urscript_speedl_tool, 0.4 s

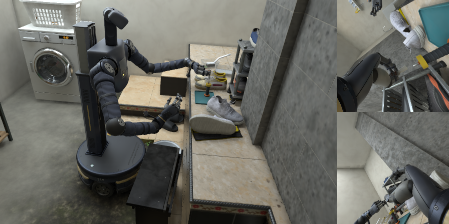R 79 719 1330, 29 -37 88, 67 -58 -46, 56, tips 15 11 125, 23 82 125, 6 82 125, -10 40 66, -21 39 60. L 336 703 1706, 93 2 -36, 35 8 93, 11, tips 16 -33 124, 24 -59 126, 6 -59 124, -10 -43 56, -22 -42 51. Base. Camera 1564, 3 53 85, 100 -6 0

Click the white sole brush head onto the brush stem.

speedl(in_tool([0.000, 0.000, 0.000, 0.00, 0.00, 0.00]), a=5) # right
rq_move(105) # right
set_thumb([0.000, 0.000, 0.000]) # right
set_index([0.000, 0.000, 0.000]) # right
set_middle([0.000, 0.000, 0.000]) # right
set_ring([0.000, 0.000, 0.000]) # right
set_little([0.000, 0.000, 0.000]) # right
speedl(in_tool([0.018, 0.005, 0.016, 0.00, -0.03, 0.01]), a=5) # left
rq_move(255) # left
set_thumb([0.000, 0.000, 0.000]) # left
set_index([0.000, 0.000, 0.000]) # left
set_middle([0.000, 0.000, 0.000]) # left
set_ring([0.000, 0.000, 0.000]) # left
set_little([0.000, 0.000, 0.000]) # left
set_base([0.000, 0.000, 0.000])
